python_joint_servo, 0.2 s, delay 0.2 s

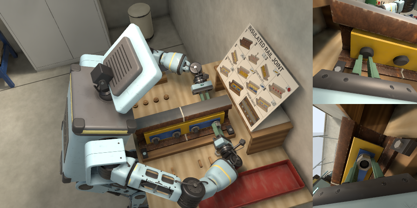R joints 98 34 -103 66 13 59 -65, 576 -74 99, 0 100 0, 55 0 -84, 35. L joints 91 38 -76 77 -46 52 -77, 580 79 98, 1 -90 -43, -100 -2 1, 16. Torso joints 409. Base. Camera 252 -766 1316, 4 61 -79, 97 -22 -12
right.servo_j([1.714, 0.596, -1.802, 1.157, 0.218, 1.037, -1.141])
right.gripper.move(0.035)
left.servo_j([1.594, 0.657, -1.327, 1.349, -0.806, 0.913, -1.337])
left.gripper.move(0.016)
torso.move(0.409)
base.move(0.000, 0.000, 0.000)

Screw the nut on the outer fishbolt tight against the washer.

right.servo_j([1.761, 0.588, -1.885, 1.159, 0.300, 1.053, -0.708])
right.gripper.move(0.049)
left.servo_j([1.594, 0.648, -1.329, 1.354, -0.809, 0.902, -1.332])
